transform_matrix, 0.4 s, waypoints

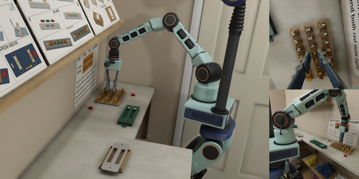R 606 -19 896, 0 0 -100, 97 23 0, 24. Base. Camera -293 1864 1665, 34 -87 -35, -91 -40 10
matrix: -0.234 0.972 0.004 0.606 0.972 0.234 -0.002 -0.019 -0.003 0.003 -1.000 0.896; gripper: 0.024
base: 0.000 0.000 0.000

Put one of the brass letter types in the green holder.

matrix: -0.226 0.974 0.004 0.606 0.974 0.226 -0.002 -0.019 -0.003 0.003 -1.000 0.872
